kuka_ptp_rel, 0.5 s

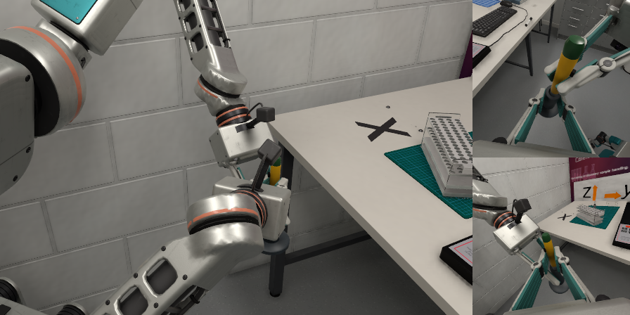R joints 74 -10 -38 76 -129 84 -59, 602 246 236, -6 92 -39, 100 5 -1, 14. L joints -12 136 11 129 -127 7 62, 601 252 157, 56 -45 -69, -62 -78 0, 28. Torso joints 174. Camera 786 -393 716, -31 78 -54, 93 37 1

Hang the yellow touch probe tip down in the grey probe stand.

R: PTP_REL {A1 -0.61, A2 0.13, A3 -0.25, A4 -0.13, A5 0.17, A6 -0.48, A7 -0.46}
R: GRIP(0.3)
L: GRIP(0.0)
